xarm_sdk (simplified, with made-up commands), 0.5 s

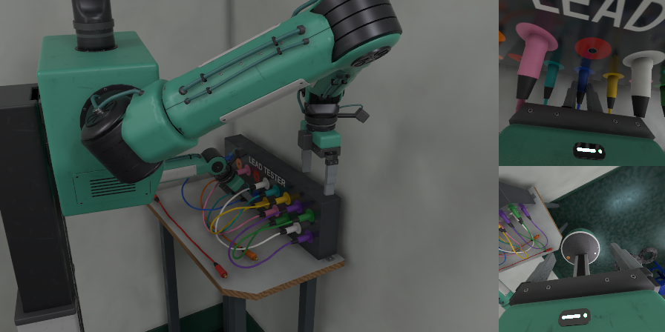R 489 -108 1220, 0 0 -100, 0 -100 0, 110. L 512 480 870, 60 15 -79, 23 -97 -1, 18. Base. Camera 21 -1059 1738, 28 86 -42, 95 -31 0
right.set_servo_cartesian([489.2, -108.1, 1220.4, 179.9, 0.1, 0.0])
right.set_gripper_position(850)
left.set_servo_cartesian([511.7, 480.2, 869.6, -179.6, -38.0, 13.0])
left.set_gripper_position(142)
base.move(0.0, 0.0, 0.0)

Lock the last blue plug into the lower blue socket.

right.set_servo_cartesian([488.7, -108.2, 1220.5, 180.0, 0.1, 0.0])
left.set_servo_cartesian([511.0, 480.6, 870.4, -179.6, -37.9, 13.0])
left.set_gripper_position(235)
base.move(-0.3, -0.1, 0.0)
